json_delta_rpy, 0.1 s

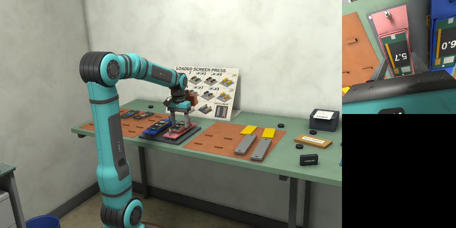R 546 -158 59, 0 0 -100, 32 95 0, 64. Base. Camera -1101 -532 683, 92 23 -32, 22 -97 -7

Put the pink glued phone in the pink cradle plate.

{"arm": {"position": {"x": -0.2, "y": -0.2, "z": -2.6}, "grip": 0.54}}
